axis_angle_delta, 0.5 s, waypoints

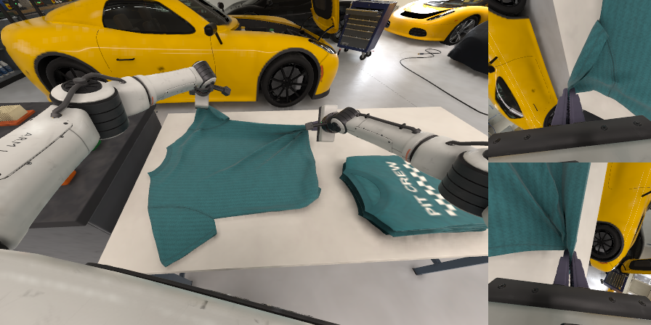R 806 -165 57, 75 13 -65, 64 11 76, 4. L 787 346 134, 59 41 -69, -71 -12 -69, 3. Base. Head 11 49. Camera 147 15 508, 65 13 -75, 20 -98 0

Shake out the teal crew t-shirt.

right position: 0.1 -0.4 -0.1; gripper: 0.1
left position: 0.2 -0.3 0.0; rotation: 0.82 -0.50 0.29 0.2; gripper: 0.0
base: 0.0 0.0 0.0
